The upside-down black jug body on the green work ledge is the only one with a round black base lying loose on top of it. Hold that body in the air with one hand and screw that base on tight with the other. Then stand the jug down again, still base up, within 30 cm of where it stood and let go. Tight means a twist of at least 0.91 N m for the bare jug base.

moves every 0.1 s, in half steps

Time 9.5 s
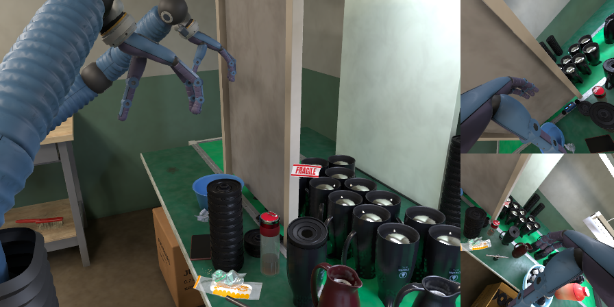C521 R468548444500600500594500535116t515473639i523611642m506611642r489611637e422560334 L486559572500600500406500465116t515527639i523389642m506389642r490388637e375563629

R497496501 L497496501
Rt500499500i500502499
Rt500493496i500509495m500505497r500502499
Rt500485491i500517489m500513492r500510495 L495498502
R495496502t500481487i500520486m500516489r500518489
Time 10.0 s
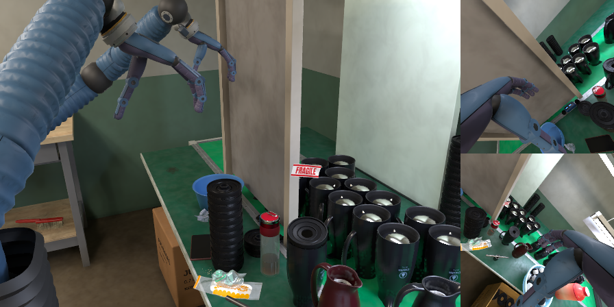C521 R468548444500600500594500535116t515461633i523624634m506620637r489618634e422560334 L486559572500600500406500465116t515527639i523389642m506389642r490388637e375563629

Rt500485487i500515488m500517487r500519486
Rm500512491
Rm500507494r500507493
hold
Rm500500501r500500501
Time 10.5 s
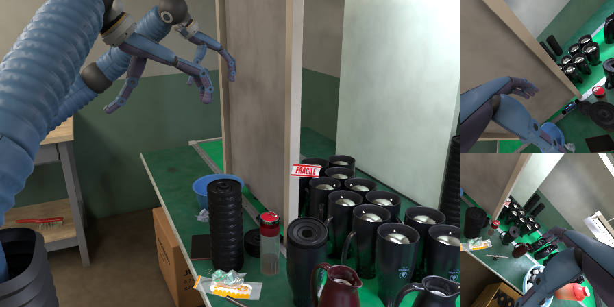C521 R468548444500600500594500535116t515451622i523635625m506635625r489635620e422560334 L486559572500600500406500465116t515527639i523389642m506389642r490388637e375563629

R501506504503504497500t500503503i500496503m500496504r500495505 L499500496500496500500
R505520510510508495500t500506507i500493507m500492507r500492507 L500504487501492498500
R514540515518514491500t500509509i500490508 L504510478503484497500
R520554520524520487500t500506506i500495504m500495504r500494504 L504514470503478497500
R521562524527522484500i500495504m500495504r500496503 L506516464503476497500
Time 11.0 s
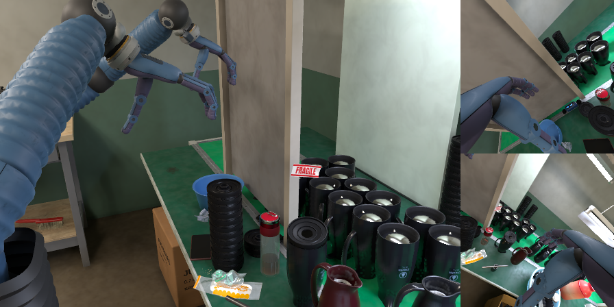C521 R472558448508599513597489523116t515460631i523626633m506626633r489626628e422566330 L487562567501600502412502453116t515527639i523389642m506389642r490388637e378562626

R520564526529524485500t500501500i500498501m500499500e494542475 L508516465503476497500
R522564529529524485500t500508504i500493502m500497500 L508518465503474497500
R522564529529524485500t500501500i500498500m500499500 L506518466503474497500
R522566529529524485500t500505503i500496502m500497502 L506516466503476497500e522476463
R520566526529524483500t500508505i500494503m500496502 L508518465503476499500e515462459
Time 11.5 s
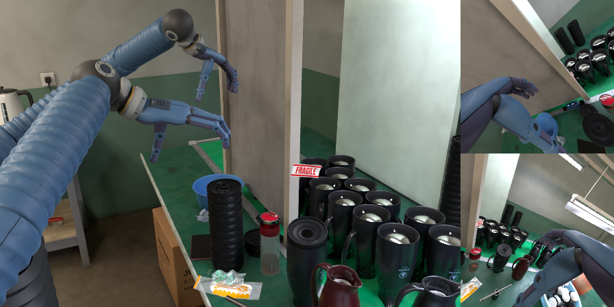C521 R480575456526590534596474497116t515464634i523620636m506622634r489624630e421576325 L490567557503600505424505435116t515527639i523389642m506389642r490388637e383559619

R520566526529522483500t500512506i500492503m500495501 L506516464503474497500e512454453
R522568527529524485500t500494497i500505499m500502500 L506518464505474498500e511456451
R523568530529524485500 L506518464503476497500e512454447
R523568531527524484500 L508518465503476497500e514456443
R521568531527524484500 L508518467503476497500e514458441
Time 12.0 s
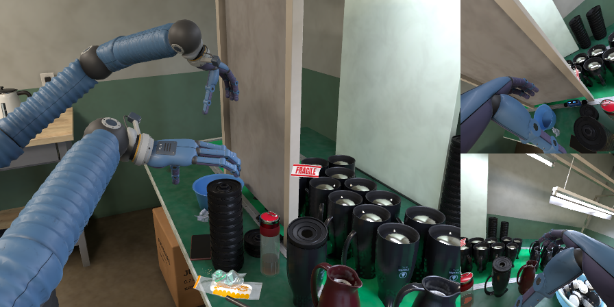C521 R487593464546575548588465469116t515462633i523623635m506623635r489624630e425583325 L493573548503600509441509420116t515527639i523389642m506389642r490388637e385546607

R522568529529524485500 L508520465503474497500e514460437
R522568529529524485500 L508518465502474494500e515462433
R523568531529524485500 L506520464504476495500e516466431
R522568533529524485500 L506520464503476497500e522478433
R522568533529522485500 L506520464501474496500e526484433
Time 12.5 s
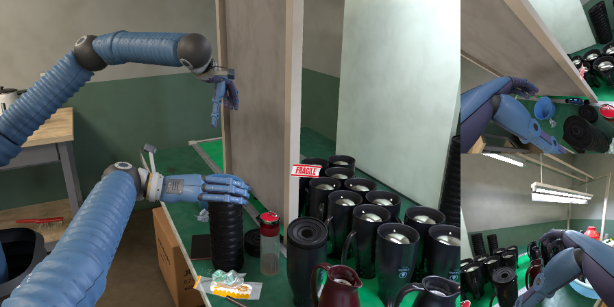C521 R495610472566554553574466442116t515462633i523623635m506623635r489624630e436589335 L496579538504599512462513409116t515527639i523389642m506389642r490388637e388536591

R520562528524520485500 L507518469501478496500e522486438
R517550525521518488500e543498553 L505512474504482495500e518486445
R513542524518516491500e533438563 L501510479503484497500e519496454
R512540526516516491500e526386583 L502512477501484496500e522502455
R518552526519518488500e532378613 L504518476501482496500e522500444
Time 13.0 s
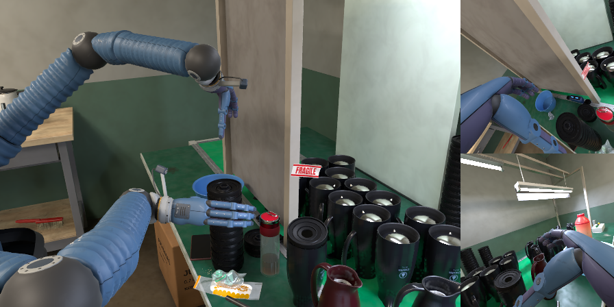C521 R500623478578537550561472426116t515462633i523623635m506623635r489624630e446580351 L498584531505599515478516404116t515527639i523389642m506389642r490388637e391533579

R524562528524522487500e544414632 L506520470501478496500e523496430
R528570529526524488500e558470635 L508522465502476494500e529504430
R530576534528526487500e564516631 L510522461504476495500e536520441
R532580537528526487500e564546625 L510524461504476495500e546540455
R532582537526524486500e559576610 L508524465502476494500e549550462
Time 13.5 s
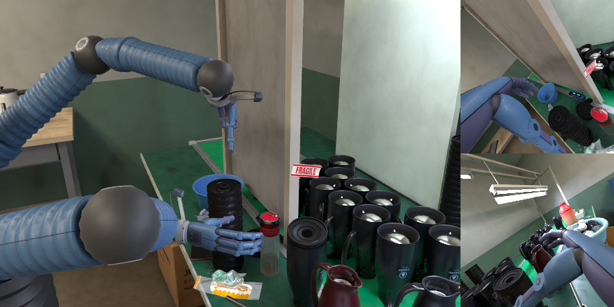C521 R509642485591515539540486410116t515462633i523623635m506623635r489624630e459573384 L501590522506598518500518402116t515527639i523389642m506389642r490388637e398535565

R535584538526524486500e550576609 L508524467502476494500e539536450
R539590539526524486500e541556625 L506522466502474494500e527518431
R545588535521518488500e529550614 L504522463504474495500e521510418
R549586528513512494500e522562580 L506520466502476494500e516508419
R547572517 L504518470502482494500e515508429
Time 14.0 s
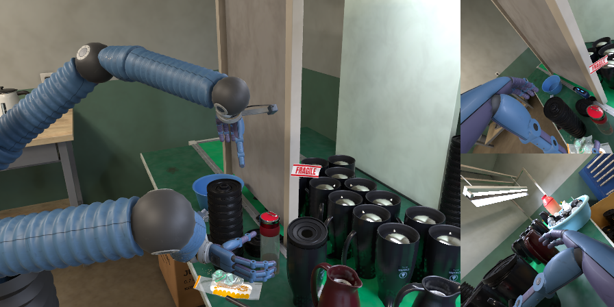C521 R522665493597500525525500403116t515462633i523623635m506623635r489624630e469588411 L504597513506597522523520405116t515527639i523389642m506389642r490388637e403538549

R535552510502502501500 L504512478501486496500e513512445
R517524506 L500504489
hold
L494496504500500500500
hold
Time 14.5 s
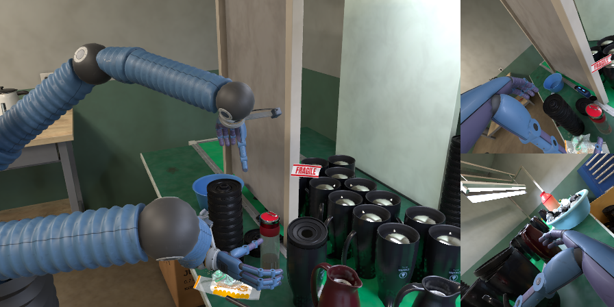C521 R525670494597500525525500403116t515462633i523623635m506623635r489624630e470594414 L504598511506597523527520406116t515527639i523389642m506389642r490388637e404538543

hold
hold
hold
R496494501 L496494501
R496492501
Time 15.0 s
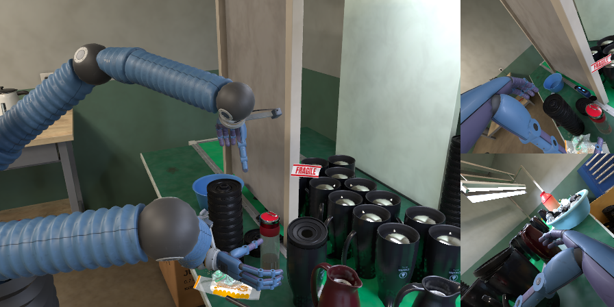C521 R525670494597500525525500403116t515462633i523623635m506623635r489624630e470594414 L505598511506597523527520406116t515527639i523389642m506389642r490388637e404538543

hold
hold
hold
R523496508
R547494517
R574492524
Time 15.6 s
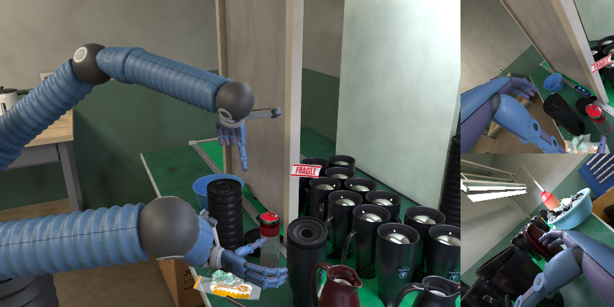C521 R530670495597500525525500403116t515462633i523623635m506623635r489624630e470594415 L504598511506597523527520406116t515527639i523389642m506389642r490388637e404538543

R586492526
R583494523
R567496520500498500500
R550496514
R538494511t500499499i500497501m500498501r500498501
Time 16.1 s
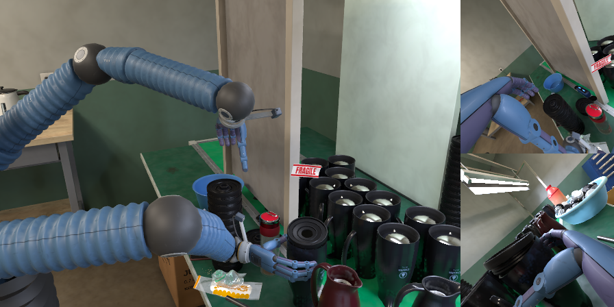C521 R550669500597500525525500403116t515462633i523623635m506623635r489624630e470596420 L505598511506597523527520406116t515527639i523389642m506389642r490388637e404538543

R530494511t500503501i500494503m500495503r500495503
R525496509i500494503m500495503r500495503
R513496505i500496503m500495503r500495503
Rt500498499i500496503m500495503r500496503
Rt500495497i500496503m500496503r500496503
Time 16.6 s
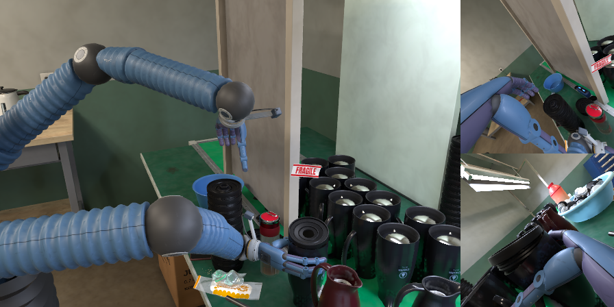C521 R555669502597500525525500403116t515464634i523616640m506616639r490617634e471597422 L504598511506597523527520406116t515527639i523389642m506389642r490388637e404538543

Ri500495503m500496503r500495503
Ri500494502m500495502r500495502
Ri500494501m500494501r500494501
Rt500499500i500499500m500495500r500495500
Ri500502500m500495500r500495500
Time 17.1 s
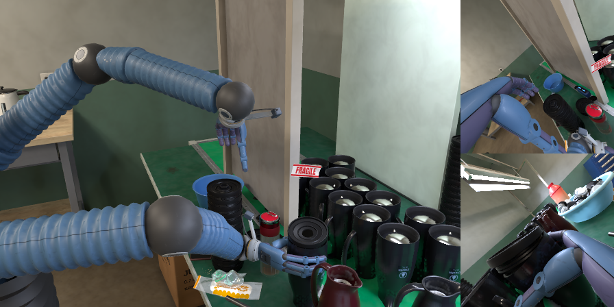C521 R555669502597500525525500403116t515459631i523609642m506608642r490609637e471597422 L504598511506597523527520406116t515527639i523389642m506389642r490388637e404538543

Rm500495500r500494500
Rm500495500r500494500
Rm500495500r500499500
Rt500505503i500495501m500498500r500498501
Rt500517508i499487502m500495500r500496501
Rt500529512i499479502m500490500r500494501
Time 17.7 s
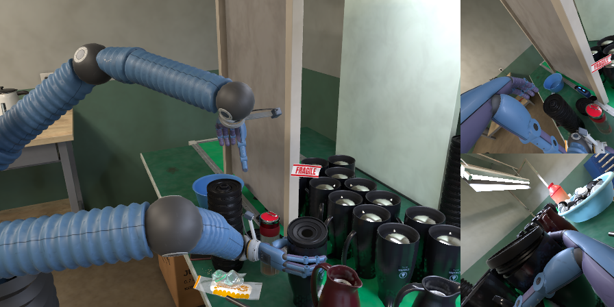C521 R555669502597500525525500403116t515464634i523607643m506603642r490605637e471597422 L504598511506597523527520406116t515527639i523389642m506389642r490388637e404538543

Rt499529511i499480502m500487500r500493501
Rt499524509m500486500r500491501
hold
R497496501m500486500
Rt499518506i499481502
R497496503
hold
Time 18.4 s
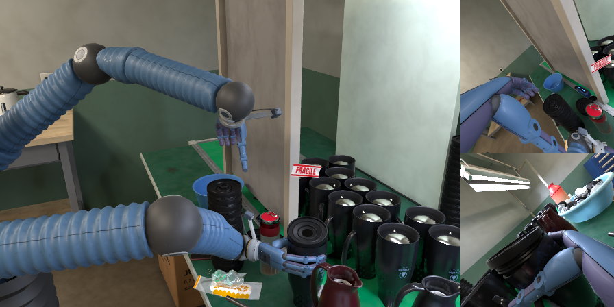C521 R555669502597500525525500403116t515473639i523605643m506602643r489604638e471597422 L504598511506597523527520406116t515527639i523389642m506389642r490388637e404538543

Rt499517505
hold
hold
Rr500492500
R497486503 L498498499
R497464503e498486499 L499502496
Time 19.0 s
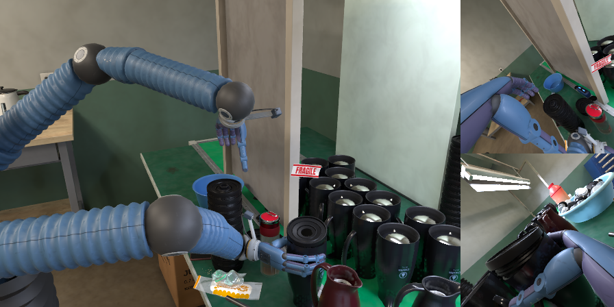C521 R555669502597500525525500403110t514477640i522602643m506600643r489602638e471597422 L505598511506597523527520406116t515527639i523389642m506389642r490388637e404538543

R497434501t500512504r500492500e494464492 L499508491499500497500
R496406499e491450488 L498510487
R482396502t501511504r501491501 L499512485
R464402504 L502514484498500499500e523532489
R440424506 L503514486e524532493
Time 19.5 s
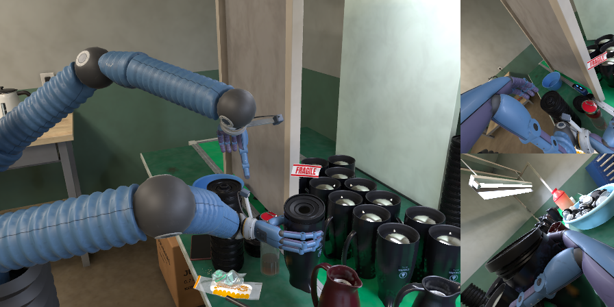C521 R552648503597500525525500403113t513472638i522601644m505599643r489601638e468583417 L506602507507597522527519406116t515527639i523389642m506389642r490388637e406541541

R419452507 L503516486499500497500e520530490
R405474511t502514505r501493500 L503518486499500497500e519530488
R401486509 L503514484e517532487
R399490511e495482520 L503512484499500497500
R397496510e490466541 L502516484
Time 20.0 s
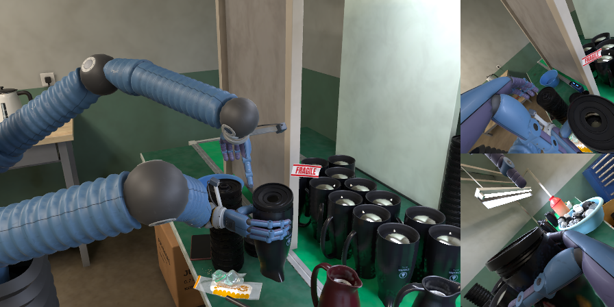C521 R529642504597500525525500403112t515473639i522601644m505599643r489601638e466575416 L508607503508597521528518406116t515527639i523389642m506389642r490388637e409545540

R407492511e485454554 L501512485498500499500
R425492509e487466548 L500510489498500499500
R451494506 L498504493
R476500502 L499502497
hold
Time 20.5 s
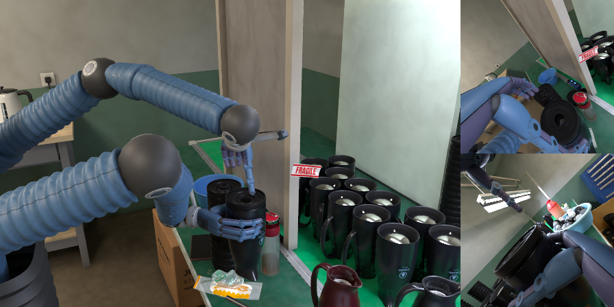C521 R513642506597500525525500403112t515473639i522601644m505599643r489601638e463567424 L508610500509598520528517405116t515527639i523389642m506389642r490388637e410547538

hold
Rt499513505i500484502m500490500r500492500 L495496502
hold
hold
R497494501t501516506i500485501m501491500r501493500 L495496502
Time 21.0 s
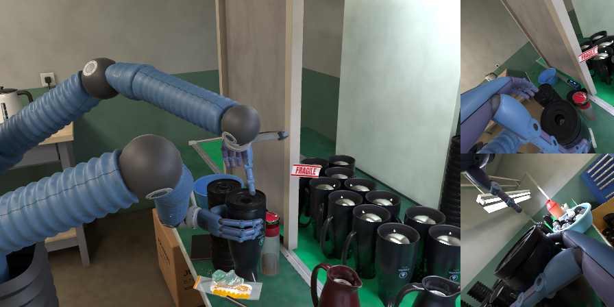C521 R513642506597500525525500403115t513470637i522601644m505599643r489601638e463567424 L508610500509598520528517405116t515527639i523389642m506389642r490388637e410547538

L495494502
L495494502
hold
hold
L499506508493500502500e514526514
Rt502515505 L502518513485500505500e520540533
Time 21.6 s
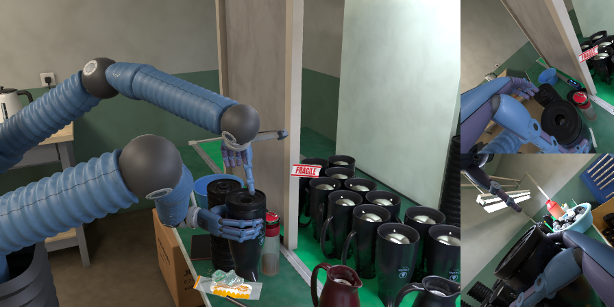C521 R513642505597500525525500403113t513471638i522601644m505599644r489601638e463567424 L508610500508598519528516405116t515527639i523389642m506389642r490388637e410548540

L505532521478500509500e528556548
L507538522475502510500e531564551
Rt501513504m500490499 L505542523475502510500e530568553
L502540518480500510500e526566541
L500536511487500506500e520552522
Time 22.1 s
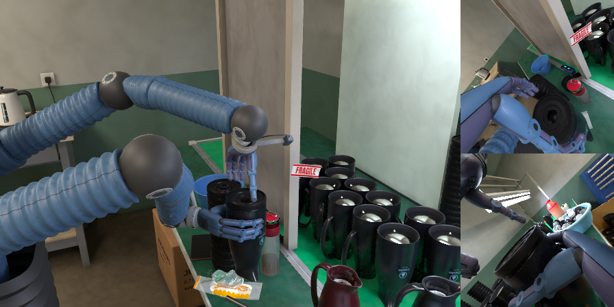C521 R513642506597500525525500403110t515475639i522601644m505599643r489601638e463567424 L510621504500600499526499404116t515527639i523389642m506389642r490388637e416561554

L499530504e514538507
Rt500513504 L496524499498500499500e512530502
L496518499e513530500
hold
L495502502
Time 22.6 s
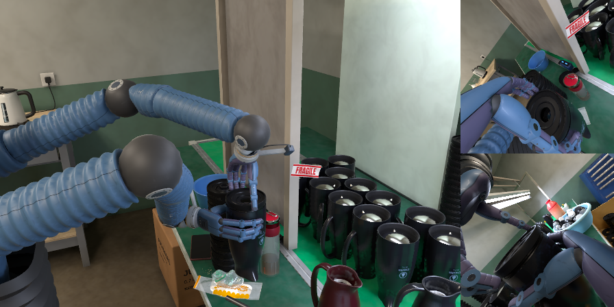C521 R513642505597500525525500403110t515475639i522601644m505599643r489601638e463567424 L510627504499600496526497404116t515527639i523389642m506389642r490388637e418567557

hold
Lt500497501i500504500m500503500r500503500
L497496501t500494502i500507500m500507500r500507500
Lt500491502i500510500m500510500r500510500
Rt499513505m500491500 Lt500492501i500510500m500511500r500511500
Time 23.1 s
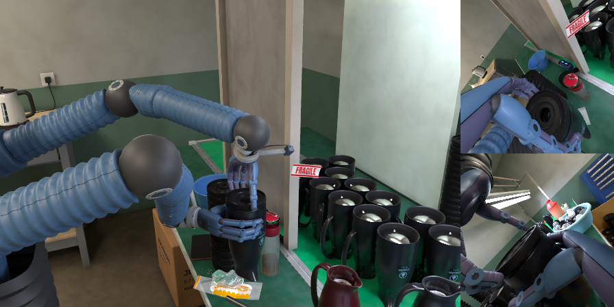C521 R513642505597500525525500403110t515475639i522601644m505599643r489601638e463567424 L510628504499600496526497404110t515521641i523396642m506396642r490395637e418567557

Lt500498501i500505500m500505500r500505500
Lt499493502m500502500r500504500
Rt500514505r500493501 Lt500477504i499511501m500505500
Lt501462504i499519501m500509500
Lt501459504i499523501m500512500r500506500
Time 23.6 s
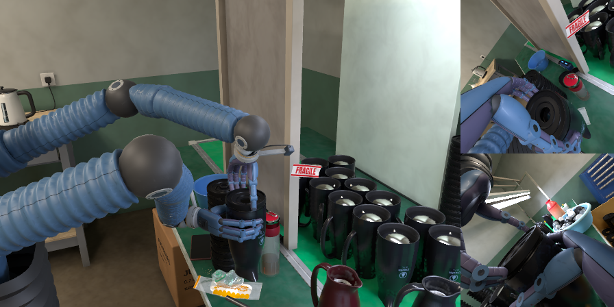C521 R513642506597500525525500403115t513470637i522601644m505599644r489601639e463567424 L510628504499600496526497404103t516517641i523398642m506398642r489400637e418567557

Lt501461503i498524500m500513499
hold
Lr500507500
hold
L495496502500502500500
L496498501500516500500e508522507
L496498501500536500500
L496498501499566497500e498516548
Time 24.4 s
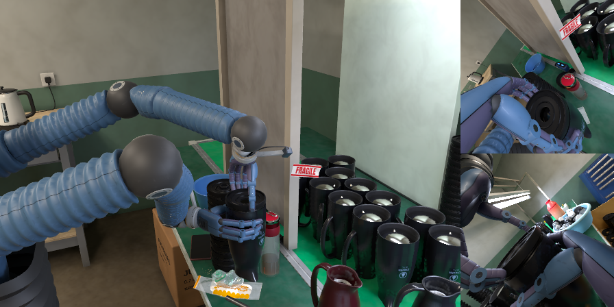C521 R513642505597500525525500403115t512470637i522601644m505599644r488601639e463567424 L510628504498600496515496401103t516517642i523399642m505399642r489401637e418568560

Rt502516506r500494500 L494496498499594497500
L494496500499608497500t499461503
L492496497499610496500
L492498497498610495500
L494498500497612497500
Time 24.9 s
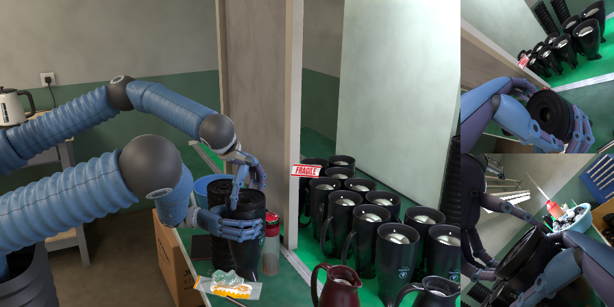C521 R513642505597499525525500403114t513471638i522601644m505599644r488601639e463567424 L509628504498600497431496427103t516517642i523399642m505399642r489401637e412568582

L493498502497612497500e474544597
L491498501497610497500
L491498501497606497500e482560574
Rt503515506 L493500502497604497500e485570565
L493498502497598497500t499462503m501513500r501507501
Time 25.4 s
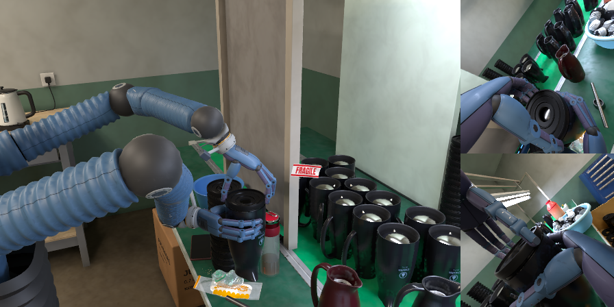C521 R513642506597499525525500403115t513470637i522601644m505599644r488601639e463567424 L509628504498600499401498515103t515516642i523399642m505398642r489401637e406579602

L494498504497594497500
L494498504496592499500e509580516
L494500504496592499500
L495498502496594499500
L497498503496596499500
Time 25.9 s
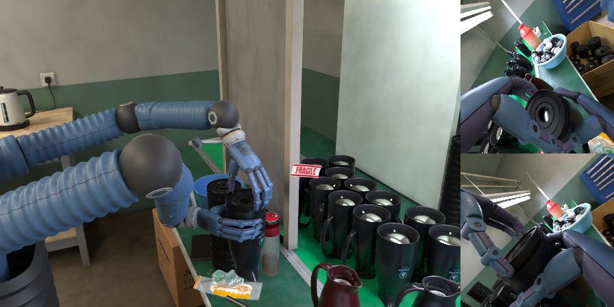C521 R513642506597499525525500403115t514470637i522601644m505599644r488601639e463567424 L508628504499600499438500578103t514516642i523398642m505398642r489400638e408598605

L497500503498600499500e537560443
L497500503499604497500
L497498503499608497500t502463503m501514499r501507500e545516410
L499500504498610499500e549496392
L499498504500610500500
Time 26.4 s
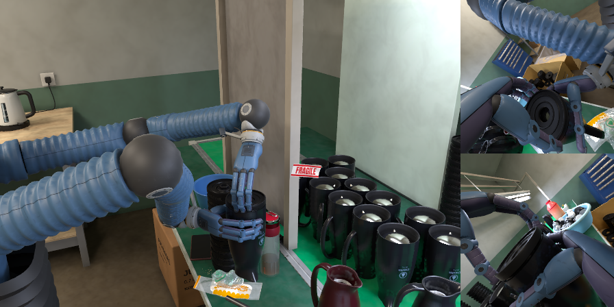C521 R513642506597499525525500403114t513470637i522601644m505599644r488601639e463567424 L508628505501600498534502594103t513516641i523399642m506398642r489400638e418605587

L497500501501606498500e540470381
L497498501501602498500t503465503i498523500m501513499e525430388
L497496501501586498500t501483503i499511501m500506500r500503500e515400399
L496496501503564499500t499500500i500499500m500499500r500499500e499394413
L497496503503538499500t499500500e496424433
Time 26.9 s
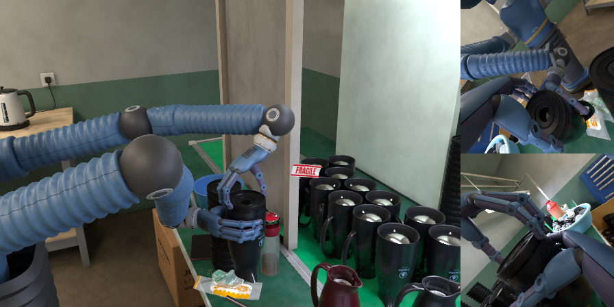C521 R513642505597499525525500403114t513470637i522601644m505599644r488601638e463567424 L509629505500600496592502540105t515518641i523398642m505398642r489400637e423587564

L498494506503516499500t499500500i500499500m500499500r500498500
Lt499499501i500499500m500499500
L497498503t499500501i500498500m500498500r500498500
L496496501500490500500t500503499i500495500m500494500r500494500
L494496498500476500500t501507497i500493500m501493500r500490500e505522510
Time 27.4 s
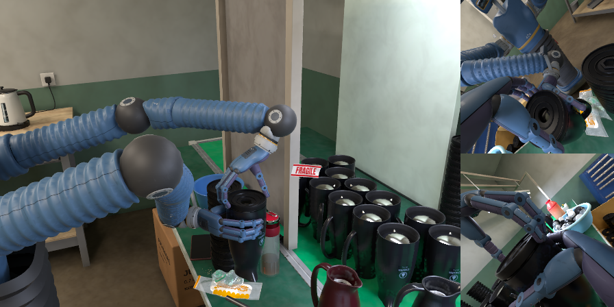C521 R513642506597500525525500403114t514470637i522601644m505599644r488601638e463567424 L509629506500600497593501536112t513521641i523395642m505394642r489396638e422581562

L494496500502448501500t501507497e497534544
L493496502501416503500t501504499i500497500
R497498503 L492500504499396502500
L493494502499390502500e467522611
L492492499499388502500
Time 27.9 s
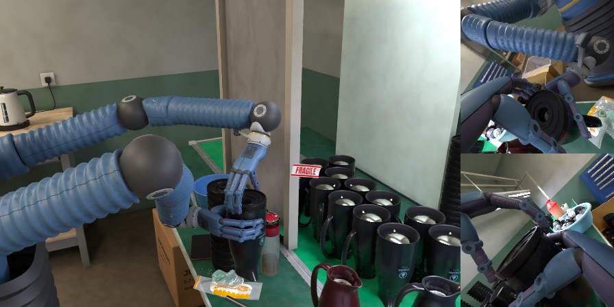C521 R513642506597500525525500403114t515470637i522601644m505599644r488601638e463567424 L508629505500600500546500589116t515527639i523389642m506389642r489388638e416585584

Rt500516506r501494500 L495494496497388501500
L497490497498392499500e451450574
L495494496498396499500e450428552
L495494496498400499500e451402523
L497498497497406501500
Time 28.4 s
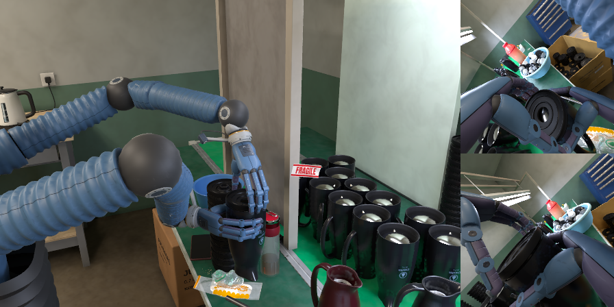C521 R513642506597500525525500403115t513469637i522601644m505599644r489601638e463567424 L508629504498600499454500589116t515527639i523389642m506389642r489388638e403570600

L501496498500410500500e459374460
R498494499 L499496497502414501500e462360423
L499494497502416501500
L498494499502414501500e462364355
L499496502502410501500
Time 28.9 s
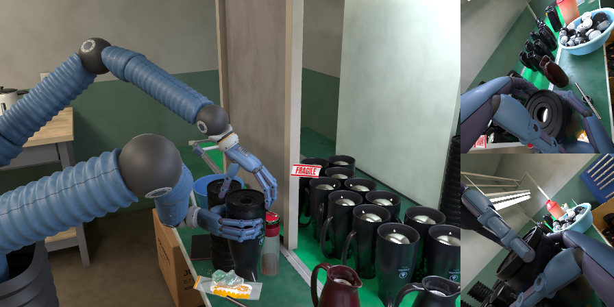C521 R513642506597500525525500403115t513470637i522601644m505599644r489601638e463567424 L508629503496600497405497531116t515527639i523389642m506389642r489388638e392534579

L501492503504408499500e478418340
L503492503504404499500e502468388
L502494505504402501500e527512435
L502496507504396501500e549546469
R499496504 L502496505504392501500e569574486
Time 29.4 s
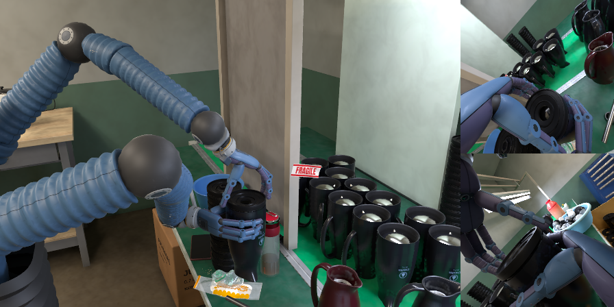C521 R513642505597500525525500403115t513470637i522601644m505599644r489601638e463567424 L509629503497600496415495447116t515527639i523389642m506389642r489388638e392526555

L501496503504390501500e580596495
L499496502505390504500e587616499
L499496504504390506500e591636500
L498496506502388505500i500501500m500501500r500501500e588648497
L497500508502390505500t500497501i500505500m500504500r500504500e579650488
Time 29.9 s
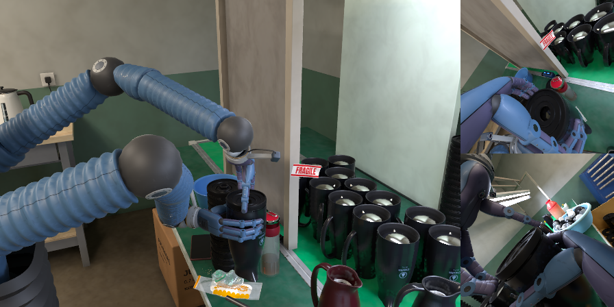C521 R513642505597500525525500403115t513470637i522601644m505599644r489601638e463567424 L510628504499600495497495400116t515527639i523389642m506389642r489389638e412553556

L497500509502392505500t500493502i500508500m500508500r500507500e551594452
L495500507502406505500t500490502i500510500m500510500r500510500e521530423
L493494502503426503500t500491501i500505500m500511500r500511500e504492412
L494492500502452501500t500497501i500505500m500501500r500505500e502494435
Lt501491503i500505501m499503501r500503500
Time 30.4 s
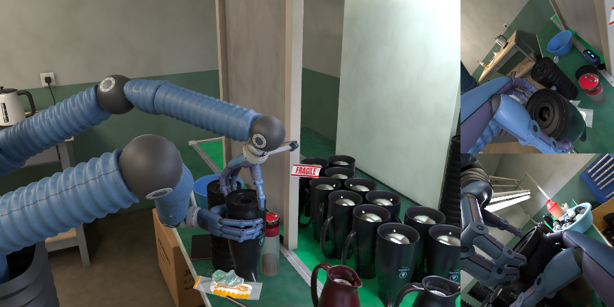C521 R513642505597500525525500403115t513470637i522601644m505599644r489601638e463567424 L510629504500600496566497425106t514519640i523398642m507397642r489402637e417560543

Lt501476504i499514501m499507500
Lt502463504i499520501m499511500
Lt502460503i498523500m500513499r501506500
Li498524500m500514499
Lt503462503
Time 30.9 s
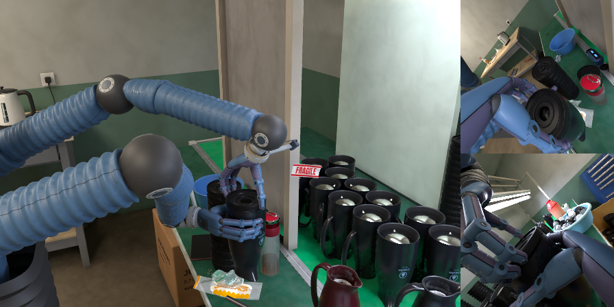C521 R513642506597500525525500403115t513470637i522601644m505599644r489601638e463567424 L510629505500600496567497426103t514516642i523398642m506397642r489402637e417560543

Lr500506500
hold
L497496503500502500500
L497496503500516500500e511522506
L496496501500538500500e510526527
